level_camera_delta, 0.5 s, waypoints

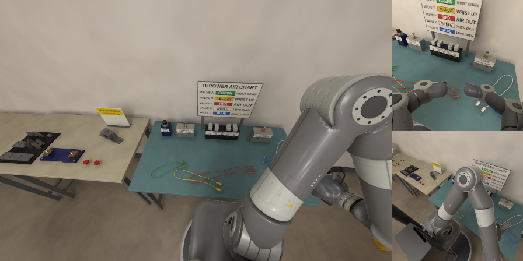R 448 552 266, -23 47 85, 96 0 26, 26, tips 0 -29 157, 30 124 157, 0 21 160, -30 124 157. Base. Head 6 49. Camera 916, 0 75 66, 100 0 0

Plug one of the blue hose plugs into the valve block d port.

R524537520496487496494t500503500i500501500m500499500r500501500 B500500500 E499500
